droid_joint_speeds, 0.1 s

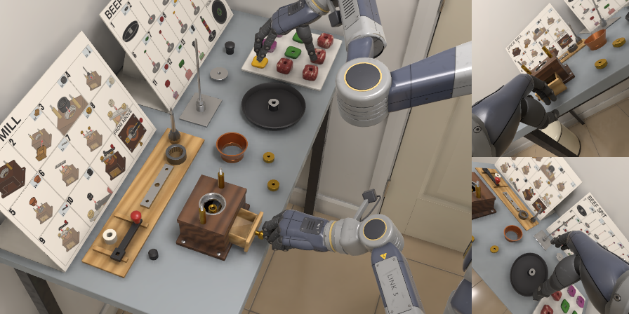R joints -23 79 83 90 -42 -93 -82, 553 -300 212, 0 0 -100, 94 34 0, 96, tips 15 -12 123, 21 106 124, 4 106 125, -13 107 122, -28 104 102. L joints 72 19 -131 101 -45 -64 78, 435 43 32, 42 1 -91, -91 -1 -42, 16, tips 15 -32 124, 23 -63 125, 6 -63 125, -10 -40 65, -21 -39 59. Torso joints 681. Base. Camera 251 706 1127, 25 -59 -77, -92 -38 -1

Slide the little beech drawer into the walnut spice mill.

[0.00, 0.00, 0.00, 0.00, 0.00, 0.00, 0.00, 0.00, 0.000, 0.000, 0.000, 0.000, 0.000, 0.000, 0.000, 0.000, 0.000, 0.000, 0.000, 0.000, 0.000, 0.000, 0.000, -0.07, -0.18, 0.39, -0.15, 0.04, 0.26, -0.25, 0.83, 0.000, 0.062, 0.018, 0.000, -0.039, 0.008, 0.010, -0.028, 0.007, 0.003, 0.000, 0.017, -0.002, 0.000, 0.013, 0.000, 0.000, 0.000, 0.00]
